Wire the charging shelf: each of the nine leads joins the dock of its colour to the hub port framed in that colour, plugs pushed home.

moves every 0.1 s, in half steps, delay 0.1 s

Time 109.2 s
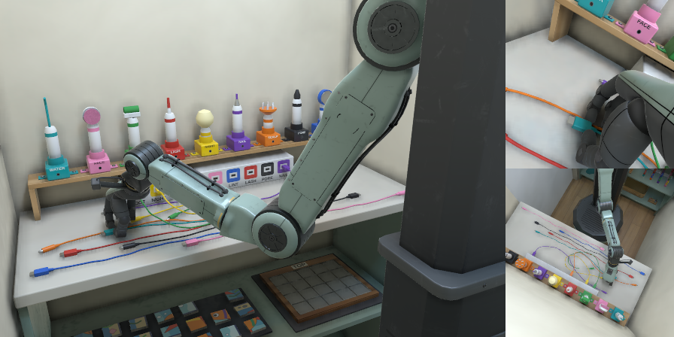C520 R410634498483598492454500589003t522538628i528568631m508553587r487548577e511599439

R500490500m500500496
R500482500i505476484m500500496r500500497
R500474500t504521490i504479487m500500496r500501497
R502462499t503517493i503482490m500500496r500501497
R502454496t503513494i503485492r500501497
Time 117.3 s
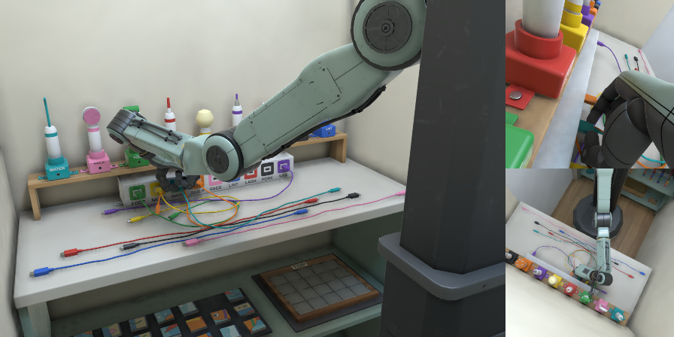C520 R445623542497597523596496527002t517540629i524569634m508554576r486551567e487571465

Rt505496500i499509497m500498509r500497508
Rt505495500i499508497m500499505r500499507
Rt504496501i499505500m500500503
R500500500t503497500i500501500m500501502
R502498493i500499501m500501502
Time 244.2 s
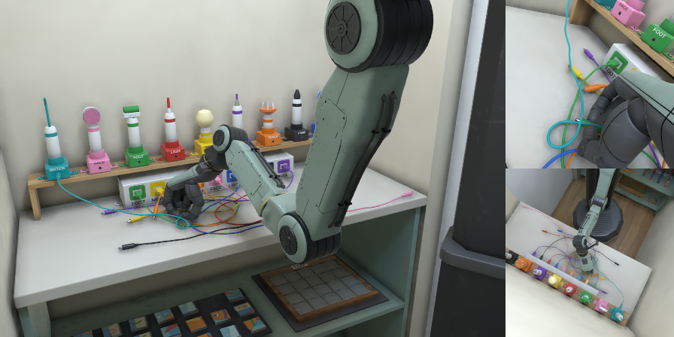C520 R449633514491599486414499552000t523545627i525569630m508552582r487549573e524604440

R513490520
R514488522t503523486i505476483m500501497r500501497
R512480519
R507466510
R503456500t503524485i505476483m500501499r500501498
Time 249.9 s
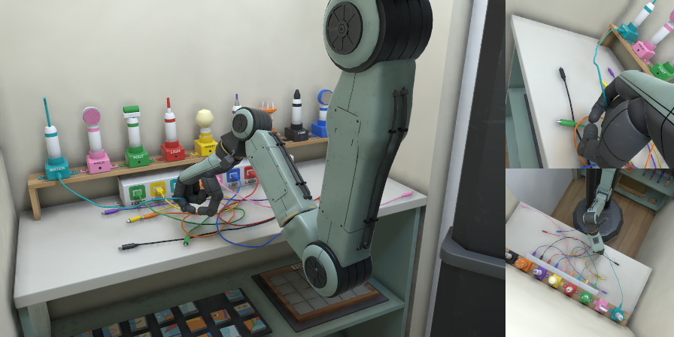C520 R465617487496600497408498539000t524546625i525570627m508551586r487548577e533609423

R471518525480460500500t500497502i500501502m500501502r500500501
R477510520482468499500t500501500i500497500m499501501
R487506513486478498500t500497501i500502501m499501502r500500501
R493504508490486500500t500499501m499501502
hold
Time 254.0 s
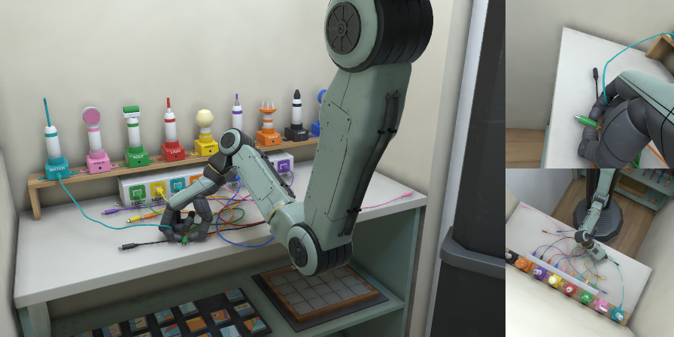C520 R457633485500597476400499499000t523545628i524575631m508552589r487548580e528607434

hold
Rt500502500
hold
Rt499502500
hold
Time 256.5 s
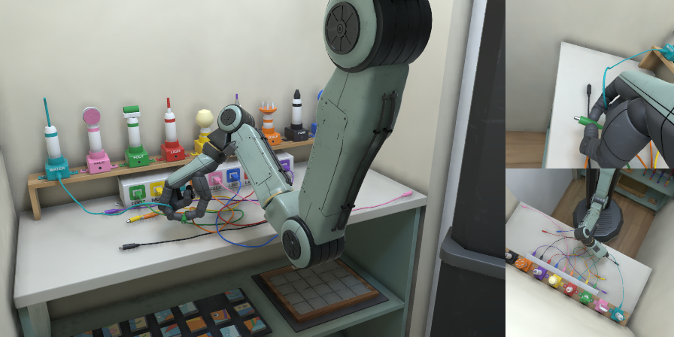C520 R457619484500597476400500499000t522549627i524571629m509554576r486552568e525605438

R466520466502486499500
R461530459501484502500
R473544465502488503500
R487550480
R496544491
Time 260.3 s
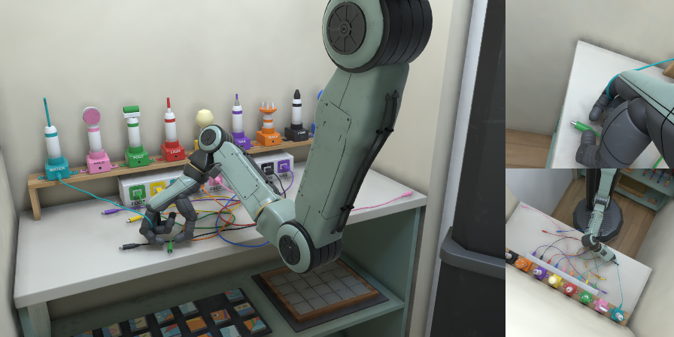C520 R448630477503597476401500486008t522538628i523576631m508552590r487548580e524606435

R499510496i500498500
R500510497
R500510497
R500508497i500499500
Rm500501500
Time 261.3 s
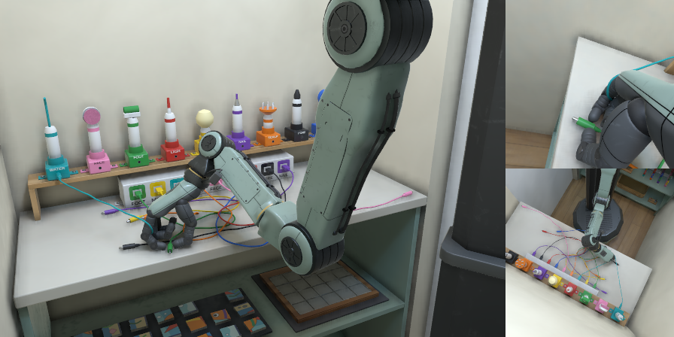C520 R448634477503597476401500486003t523541628i524574630m508552589r487548580e524606434

hold
Rt500502501
Rt500503501
hold
Rt499502501
Rt499502501
hold
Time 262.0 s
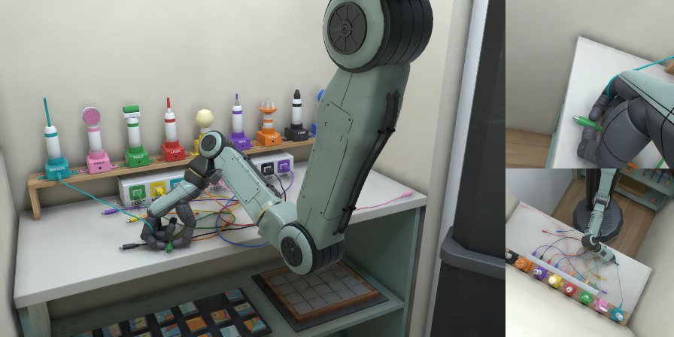C520 R448634477503597476401500486001t523544628i524575630m508553590r487548580e524606434

hold
Rt499502500
hold
Rt499502501
hold
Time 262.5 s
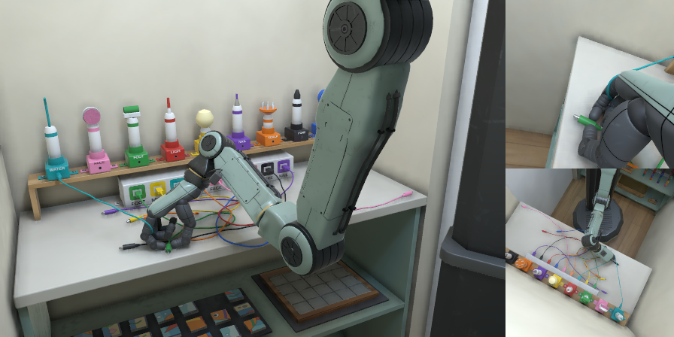C520 R448634477503597476401500486000t523546628i524575630m508553590r487548580e524606434

Rt500501499i500496499m500500499r500500499
Rt501511494i502487494m500500496r500500497
Rt503519488i504479489r500500496
R500504497t503521487i504478488m500500496
R500496497t503521487m500500496r500500497
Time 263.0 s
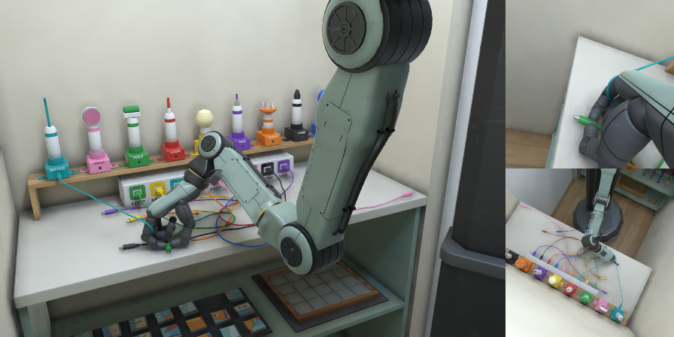C520 R448634477503597476401500486000t523548627i525571629m508552586r487548576e524606434

R500486497i503479488m500500496r500500497
R500478497t503522486m500500496r500500497
R502474496i503478487m500500496r500501497
R502464496m500500496r500501497
R502456496
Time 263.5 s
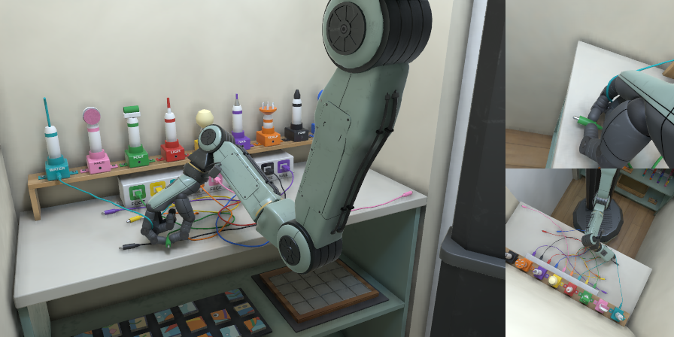C520 R448629476503597476401500486000t522548627i525571630m508552579r487549572e523606435

R501454494t504523485m500501498r500501497
R502458493
R502474493
Rm500501500r500502498
hold
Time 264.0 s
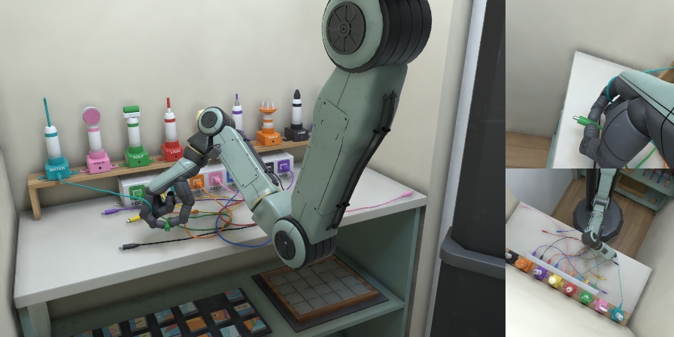C520 R449619476503597476401500487000t522548627i525571630m508553576r487550568e522605437

hold
R492508493503492500500
R484518492503488500500
R478528491504488502500
R477538490504488502500
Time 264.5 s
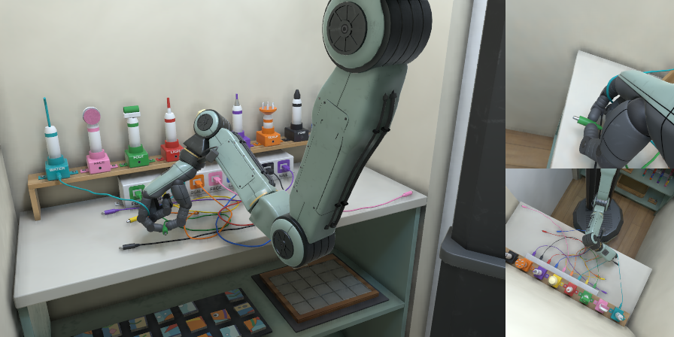C520 R447622476504597476402500483000t522548627i525571630m509553575r487552567e520604438

R486542491
R494542495
R499536496503496500500
R499526496t504522486
R498514494t503515491i503484491m499500503r500499503
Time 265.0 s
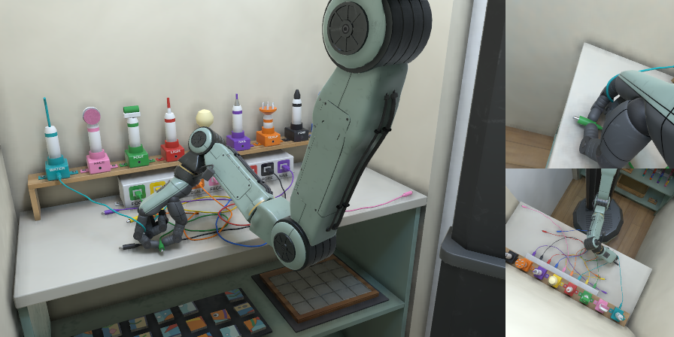C520 R444631475505597477402500479000t522548627i525571630m509553575r487552567e521605436

Rt501499499i500497497m499499507r500498506
Rt500488501i497505500m499499513r500497510
Rt500486501i493509501m500500512r500499509
Rt500487502i496509502m500501510r500499509
Rt499495501i496506501m500502506r500499507
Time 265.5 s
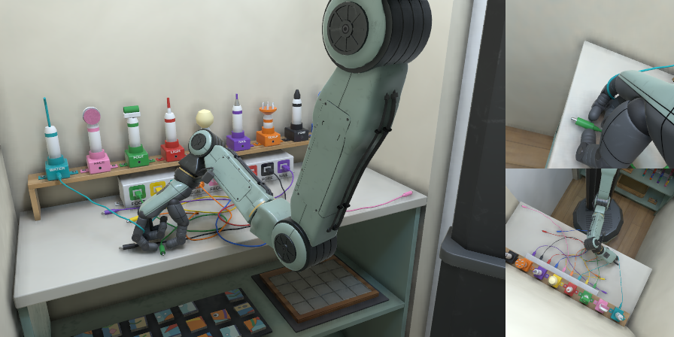C520 R444633475505597477402500479005t523539628i525575630m508551587r487549576e521605436

Rt500499500m499502504r500499505
hold
Ri498499500
Ri499498500m499501500r500501499
Ri499497499
Ri499497499m500500499r499501498
R499500496t500501500i500497499m500500499r500500498
R499486496t500502500m500499498
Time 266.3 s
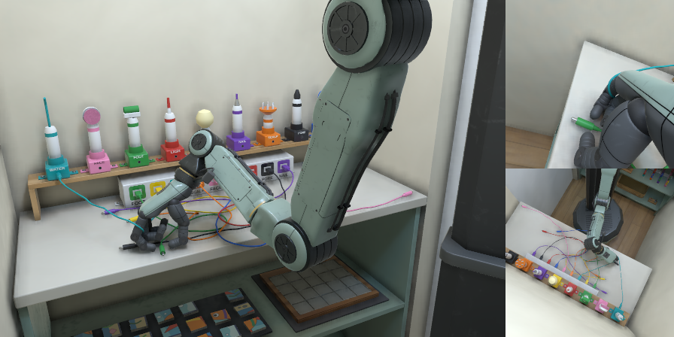C520 R444633475505597477402500479013t523534629i523580631m508553592r487549582e521605436

R498470497t500505498i501494498m500500497r500500497
R495462509500492500500t499500500i500499500m500500499r500500499
R490462523499488498500t499502500i500498500
R488472530499486498500t500506497i501493497m500500499r500500499
R488484527499486498500t500499500i500499500m500500501r500500501
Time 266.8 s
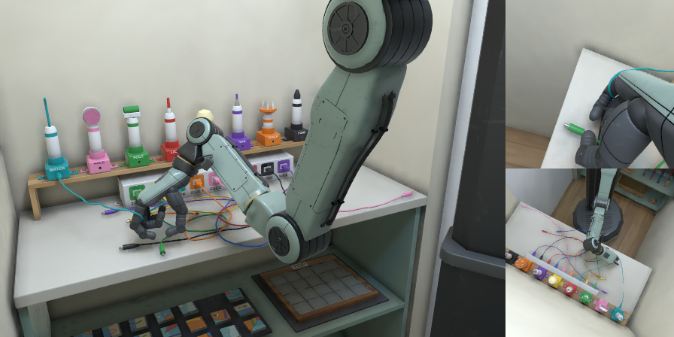C520 R443626477505597477403500476009t522537628i523577630m508552588r486548579e517603441

R494492515t501500500i500499500
R499496506t501506498i501493498m500501499r500500498
Rt500499501i500500501m500501501r500500501
R500500500r500500501
Rt499496502i499505502
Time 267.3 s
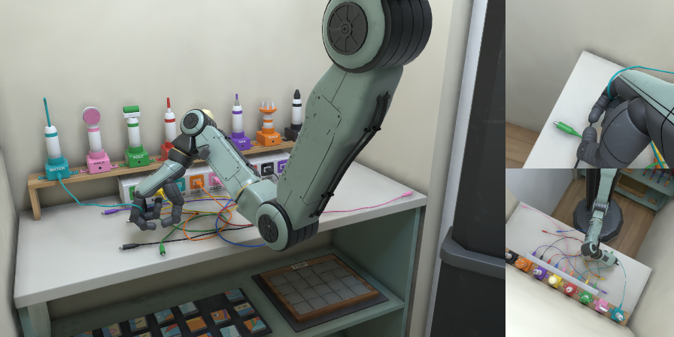C520 R442623481508597477405500469001t523542626i524571629m508552587r487548578e514600446

Rm500500502
Ri499502501
R502502496
R507514477501502502500m499500500
R511528459501504502500i500499500
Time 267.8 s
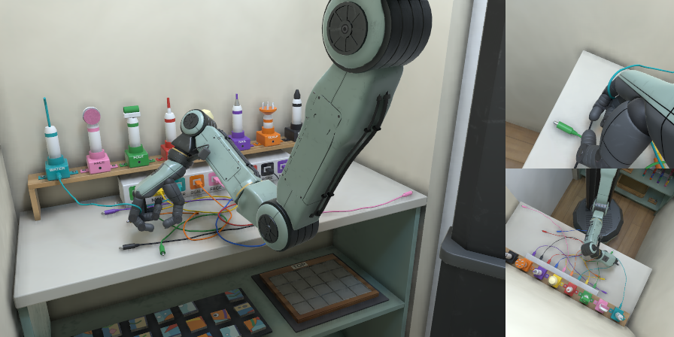C520 R442623481508597477405500469008t522538628i523577631m508552590r486548580e514600446

R510532464500504500500
R506528478i500499499m500501500
R500524487i500499499
R498522491
R498516491501496502500
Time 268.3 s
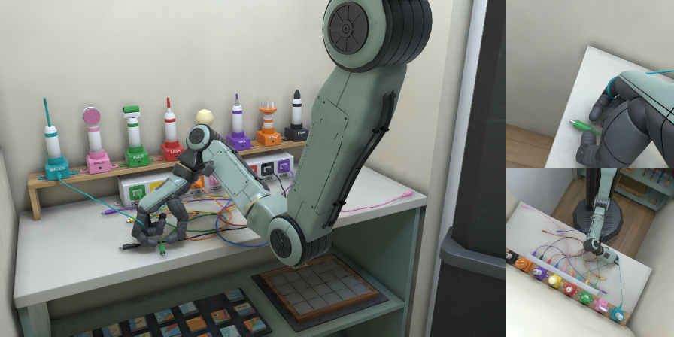C520 R444631475506597476403500474007t522538628i523576631m508552590r487548580e519604438

R500510490i500498500
R500510490
R498512491i500499500
Rt500503500i500500499
R498508491
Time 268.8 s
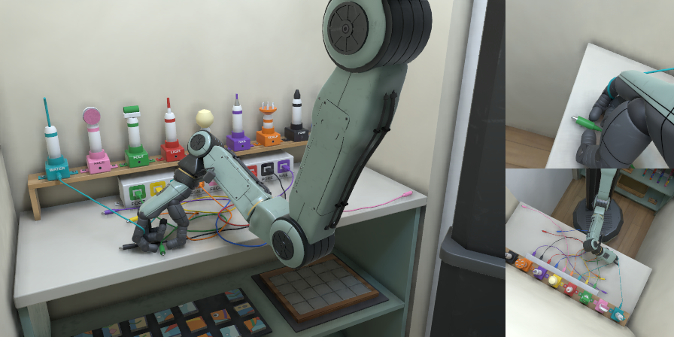C520 R444633475505597476403499475007t522538628i524576631m508552589r487548580e520604437

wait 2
Ri500500501
Rt500497501
Rt501506497i502491496m500500498r500500498
Rt502516492i504482491m500499496r500500496
Rt503523488i505478487
Rt502519491i503482491m500500496r500500496
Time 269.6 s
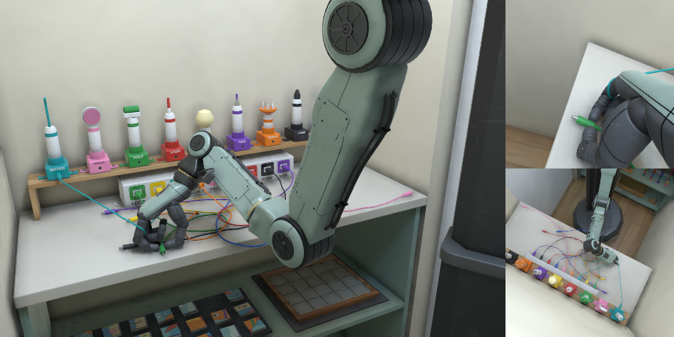C520 R444634475506597476403499475000t523545625i525570627m509552587r487548577e520604437

Rm500500496r500500497
R501500492t502519490i504481490m499500496r500500497
R500496493t503520489i505479488m499500496r500501497
R500488493t503521488m500500497r500501497
R500478493i505478487m500501497r500501497
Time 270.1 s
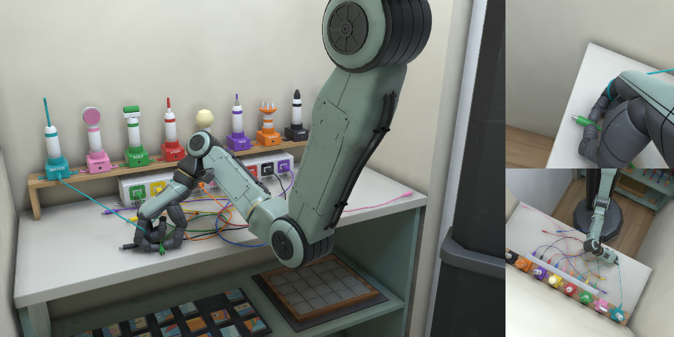C520 R444634475506597476403499474000t523546626i524570629m508551580r487548572e520604437

R501472494
R502464493t503522487i505477486m500502499r500502498
R501456492
R501452489t503523486i505477485m499502499
R501456489
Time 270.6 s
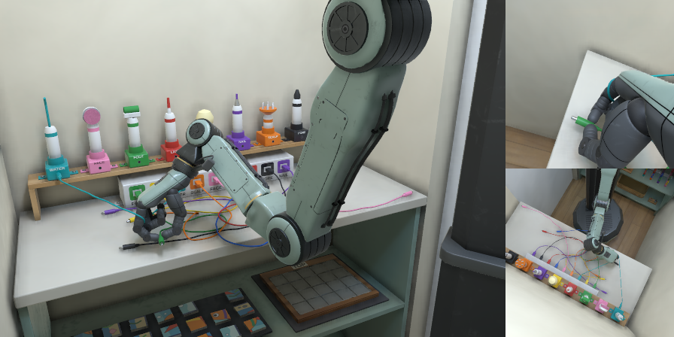C520 R444625474506597476404499474000t523546628i524569630m509553576r487550568e519604439

R501472489
hold
R500496490
hold
R498496491504496499500
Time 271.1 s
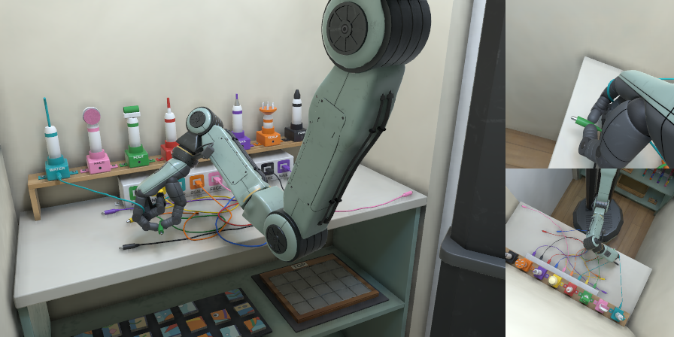C520 R444619474506597475403500475000t523547628i524569630m508554575r487551567e517603440

R495490496505502496500
R490484503505510494500
R485478514506520488500
R481474522505530484500
R480472530504538482500
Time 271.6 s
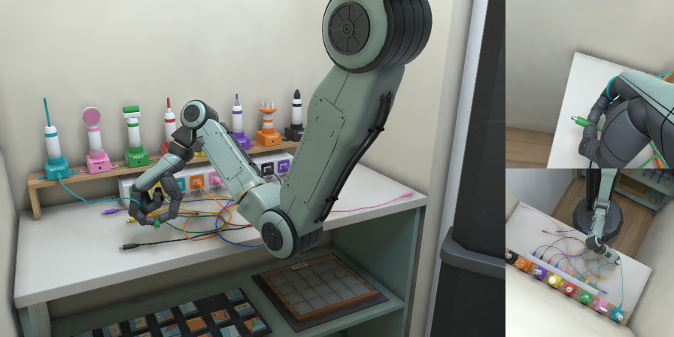C520 R443617476510596476401506485000t523547628i525569631m508554575r487551567e515602442

R480470533502544483500
R481470535503546485500
R483472533502548486500
R484476532503548488500
R484478532501548489500
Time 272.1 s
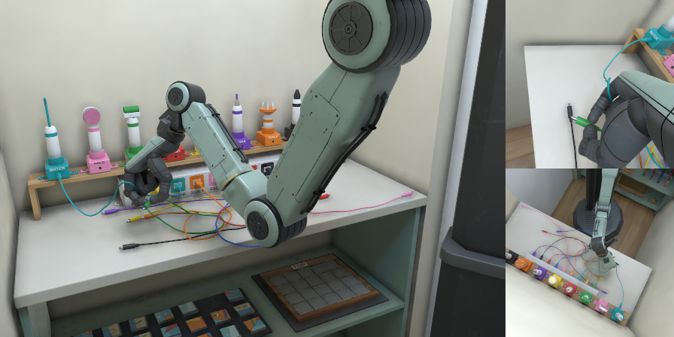C520 R438609484514595471406522527000t523547628i525569631m508554576r487551568e508598446

R483480531501550492500
R484480532501550492500
R486482531502548493500
R486486531504548495500
R488488530502550496500
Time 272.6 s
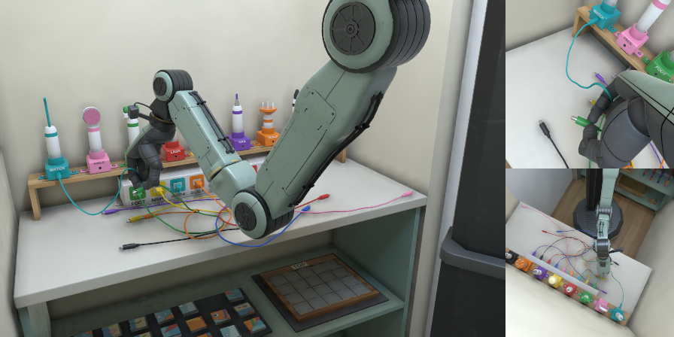C520 R433603494506594467435529570000t523547628i525569631m508554576r487551568e502594449

R489488531503550498500
R489488531503548498500
R488490530503548498500
R489492531506550498500
R487494533506550498500
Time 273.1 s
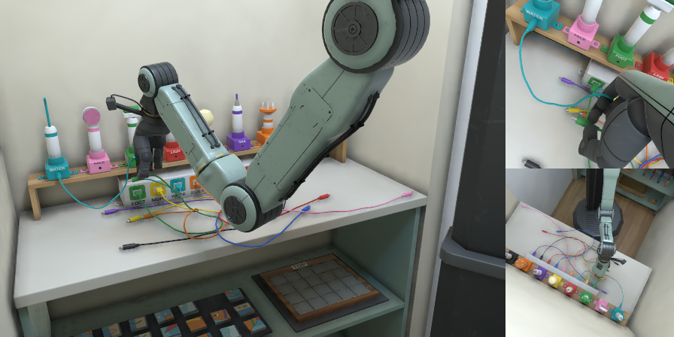C520 R429600503492595469476529593000t523547628i525569631m508554576r487551568e497591450

R487494533506550498500
R488494534509550498500
R488494534513548500500
R486494534514548502500
R486494534515548503500
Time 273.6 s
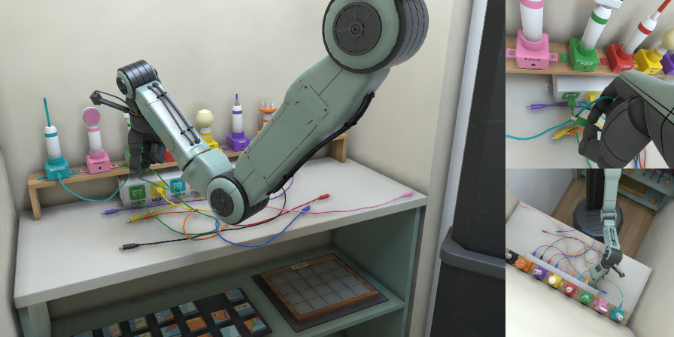C520 R425598513481597483522521595000t523547628i525569631m508554576r487551568e490587450

R487498533516548505500
R487500533516548505500
R489504531515548503500
R492512526513548500500
R497516522509548498500
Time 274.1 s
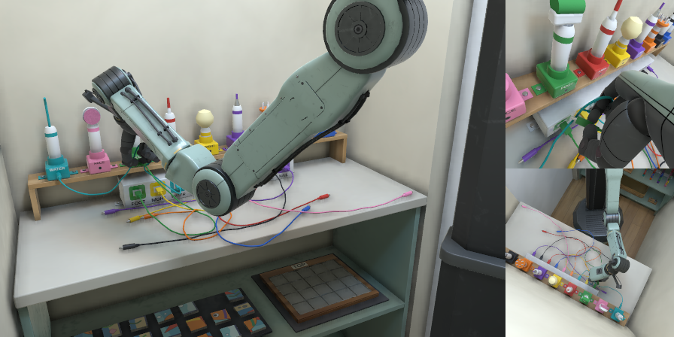C520 R422598523475597505559511580000t523547628i525569631m508554576r487551568e483582450

R502520519505546496500
R505524516502544496500
R503520520499536496500
R499514528498526494500
R493506530495516496500
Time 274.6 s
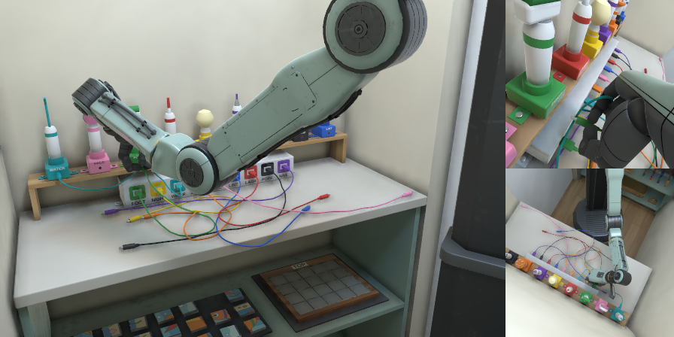C520 R422604530484597519588505546000t523547628i525569631m508554576r487551568e475573454

R491500527493508498500
R495498516
R498498504
Rt503522486i505478485r499501500
Rt503518490i504481489m500501499r499502499
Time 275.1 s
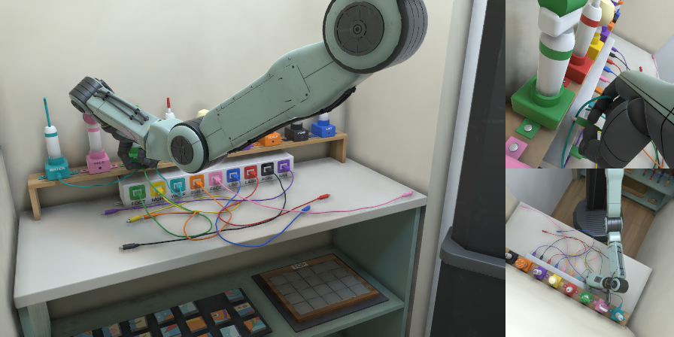C520 R421605535487598516591505541000t523547628i525569631m508554576r487551568e471564460

Rt502514492i503485491m500501497r500501498
Rt501511495i502488494m500501498r500501498
R500500500498500501500m501500500r500500499
R500500500494504499500r500500501
R500498503492508499500
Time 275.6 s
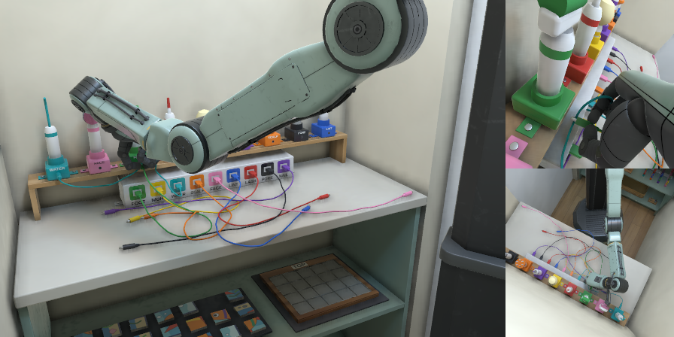C520 R421605534487598515591506541000t522546628i524569631m508555574r486552566e471564460

R500498503492508499500
R500500500492508496500m499499501
R500500500490508493500
R500498503487510493500
R500498503486512498500
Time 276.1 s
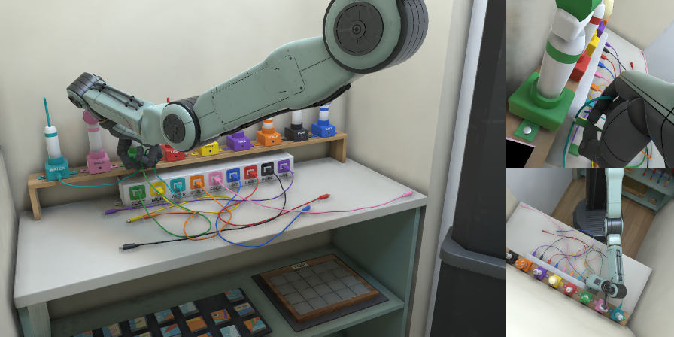C520 R421605534492599507594505533000t522546628i524569631m508554575r486552567e467555464

R501498502486512505500t502514493i503486492
R503498500491508504500t502513493
R500498500497502502500
Rt501511494i502488493
hold
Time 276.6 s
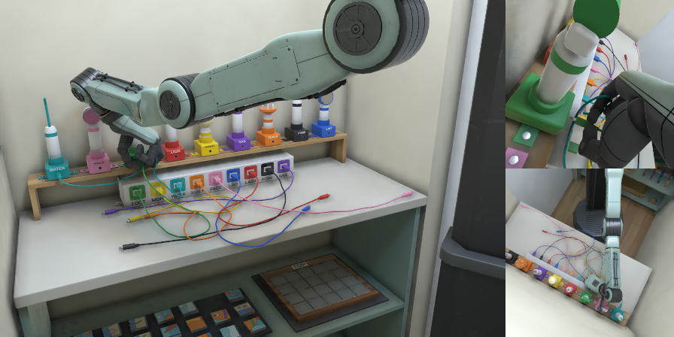C520 R421605534491600500596509525000t523546628i525569631m508554575r486552567e465544470

hold
hold
hold
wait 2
R501498504
R499496508501500502500
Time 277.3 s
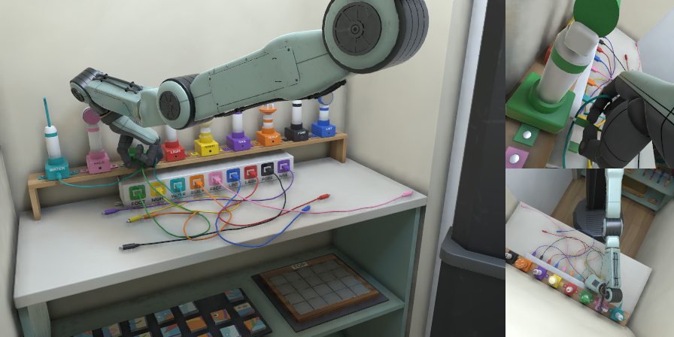C520 R421605534490600500596509526000t523546628i526569631m508554575r486552567e465545469

R498496507
R498498504
R498500504
R498500507
R496500508
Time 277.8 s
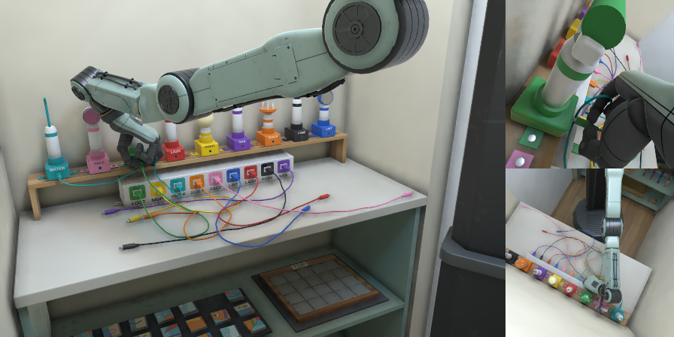C520 R420604536490599500596510526000t523546628i526569631m508554575r486552567e465542470

R496498508
Rt502513493i502486492
Rt503515492i502484491
Rt503517490i501482489
R498500504t504520488i501480487
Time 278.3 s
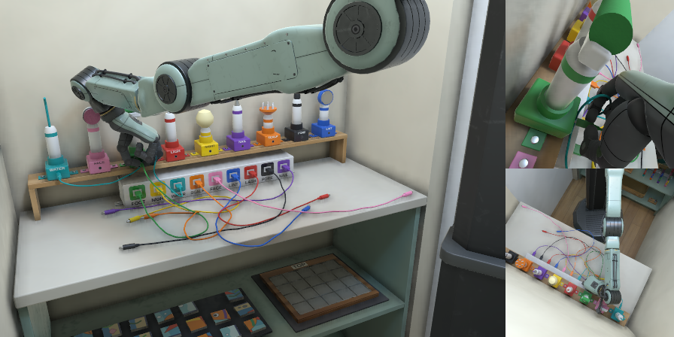C520 R420604537490599500596510525000t521546629i526569631m508554575r486552567e464537472

Rt505522486i504477485
Rt505524484i504475483
hold
Rt505523486i505477485
Rt505525484i505475483
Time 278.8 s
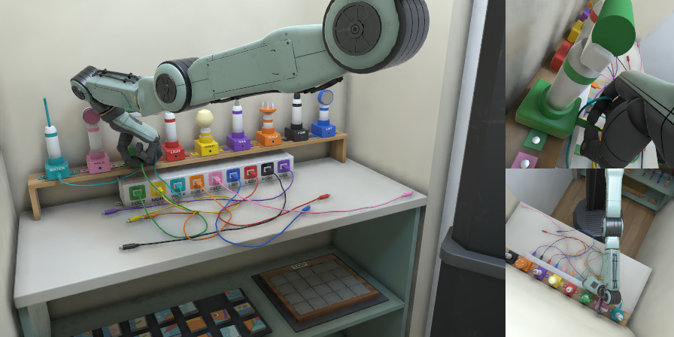C520 R420604537490599500596510525000t521547628i525569632m508554575r486552567e464537472

hold
Rt506525484
R497500502501500502500
R495502506508502504500
R495500509510502503500
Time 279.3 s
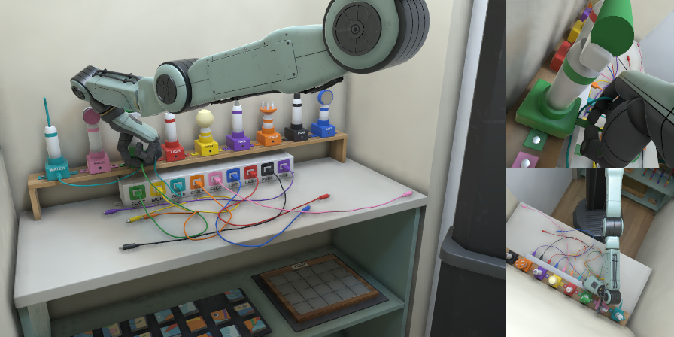C520 R420604537489599501596510525000t521547629i525569632m508554575r486552567e464537472

R491500512507498502500
R492500516
R493502518
R491502522
R490504523
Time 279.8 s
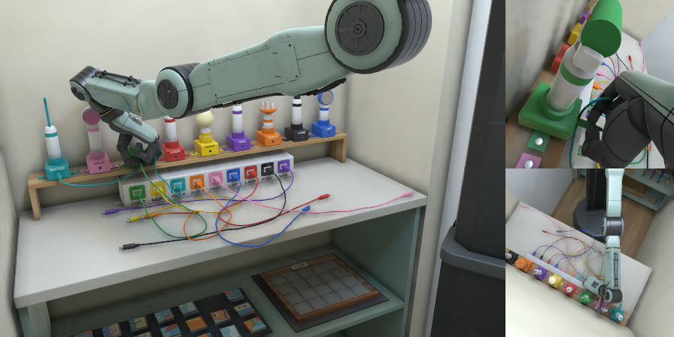C520 R419604538488599505596510526000t519548628i524569632m508554575r486552567e464540471

Ri506473481
hold
hold
hold
hold
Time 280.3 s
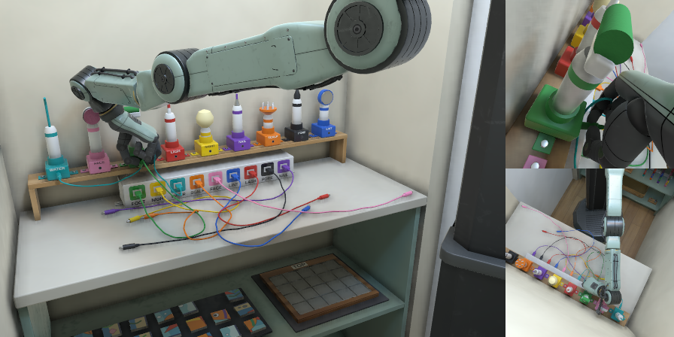C520 R418604540488599505596510526000t518547628i524570633m508554575r486552567e463533472

hold
hold
hold
hold
hold
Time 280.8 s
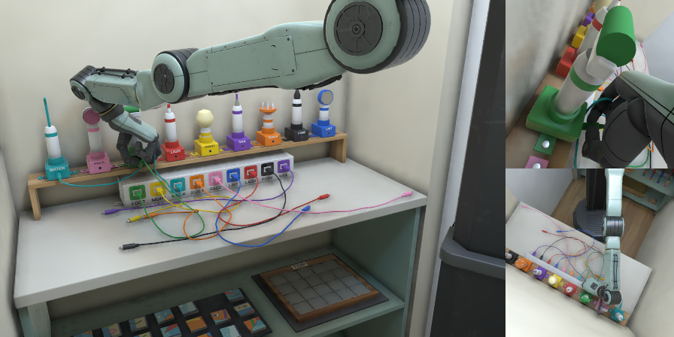C520 R418604540488599505596510526000t518547629i524570633m508554575r486552567e463532473

hold
hold
R497504502t508525483
R500504497t507522486i505476483m500500502r500499502
Rt505510494i503487491m500499507r500498506
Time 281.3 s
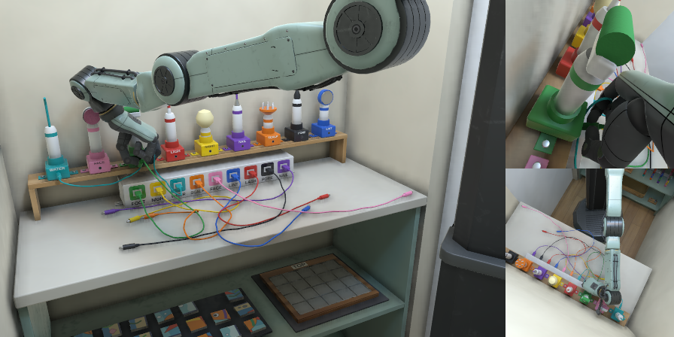C520 R418604540488599506596511526000t519547629i524570633m508554575r486552567e463533472

Rt503495499i500502497m500501509r500496509
Rt503491500i499506498m500499511r500499507
Rt503490500i499507499m500500510r500499507
Rt501493501i498506500m500500509
Rt500498500
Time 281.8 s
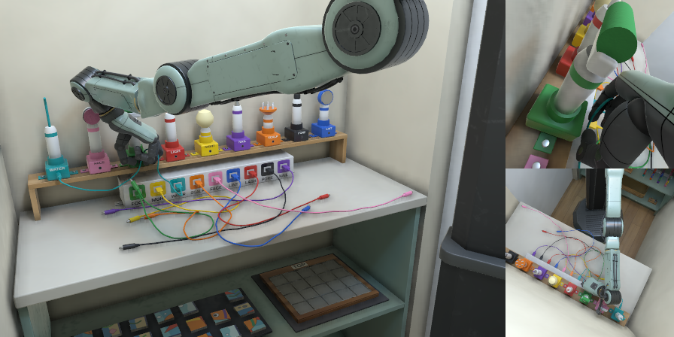C520 R418604540488599506596511526007t523538629i524575630m508552590r486549578e464538471

Ri499502500
R502500499i499500500
R502500493t500501500m500500499
R506502485i500499500
R510502477i500498500m500500498
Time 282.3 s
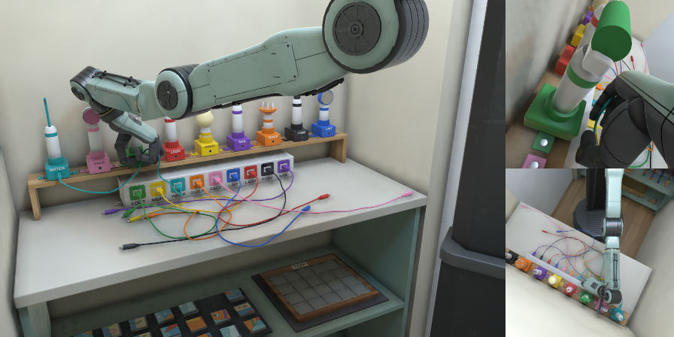C520 R418604540487599506596511526009t522537629i523578631m508553593r486549579e464540471

R513500475500500497500
R512500476502498486500i500498500m500499498
R509502478503498478500
R503500485502500483500
R501500494500500493500
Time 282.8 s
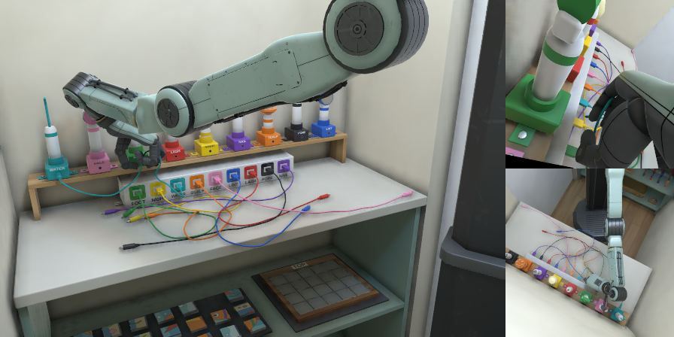C520 R421604533497600507596501527007t523538629i524575631m508552590r486549579e465548466

hold
R503506500m500501499
hold
hold
R495506494503498498500t500497500i499502500
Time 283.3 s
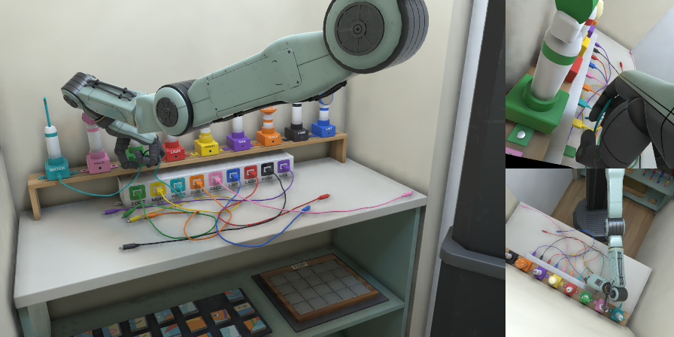C520 R422604533497600507596500527007t523538629i524575631m508553589r486549579e464547466

R488510491506496498500t500494500i499506499
R487514487508494501500t500492501i498510499m500500501
R493520480509490505500t500494500i498509499
R496522478509490508500t500497500i499505500
R495522474507490510500i500500501
